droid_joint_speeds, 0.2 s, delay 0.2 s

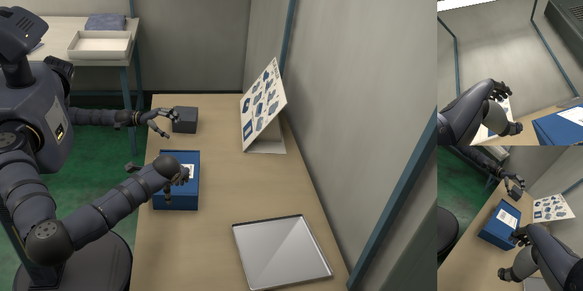R joints 89 60 -89 108 -68 60 141, 478 -180 962, 0 0 -100, 16 99 0, 65, tips 14 7 124, 21 87 125, 4 87 125, -13 87 121, -28 89 109. L joints -23 28 -2 128 -4 1 43, 467 193 934, 80 -44 -41, -48 -5 -88, 64, tips 15 -7 125, 21 -86 125, 4 -86 125, -13 -87 122, -28 -89 109. Torso joints 657. Base. Camera 532 -962 1780, 9 77 -63, 100 -8 4

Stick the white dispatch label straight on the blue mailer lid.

done
